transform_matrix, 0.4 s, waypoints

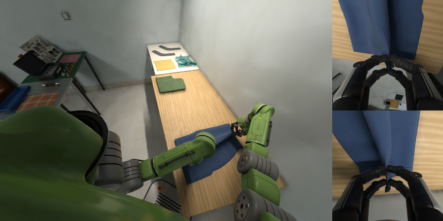R 653 -236 899, 6 8 -100, 76 65 9, 0, tips 18 -9 144, 18 5 142, -18 7 143, -18 -9 144. L 326 -2 941, 6 9 -99, -71 -69 -10, 0, tips 18 10 145, 18 -6 143, -18 -7 144, -18 8 144. Base. Camera 101 33 1604, 56 28 -78, 45 -89 0
right matrix: -0.651 0.757 0.058 0.653 0.759 0.646 0.078 -0.236 0.022 0.095 -0.995 0.899; gripper: 0.000; thumb: 0.018 -0.009 0.144; index: 0.018 0.005 0.142; middle: -0.018 0.007 0.143; ring: -0.018 -0.009 0.144
left matrix: 0.699 -0.712 0.062 0.326 -0.715 -0.694 0.087 -0.002 -0.019 -0.105 -0.994 0.941; gripper: 0.000; thumb: 0.018 0.010 0.145; index: 0.018 -0.006 0.143; middle: -0.018 -0.007 0.144; ring: -0.018 0.008 0.144
base: 0.000 0.000 0.000

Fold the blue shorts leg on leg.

right matrix: -0.652 0.756 0.059 0.654 0.758 0.647 0.078 -0.235 0.020 0.096 -0.995 0.899; thumb: 0.018 0.010 0.134; index: 0.018 -0.020 0.127; middle: -0.018 -0.021 0.127; ring: -0.018 0.020 0.127
left matrix: 0.699 -0.713 0.061 0.326 -0.715 -0.694 0.086 -0.001 -0.019 -0.104 -0.994 0.941; thumb: 0.018 -0.012 0.133; index: 0.018 0.021 0.126; middle: -0.018 0.022 0.126; ring: -0.018 -0.021 0.127
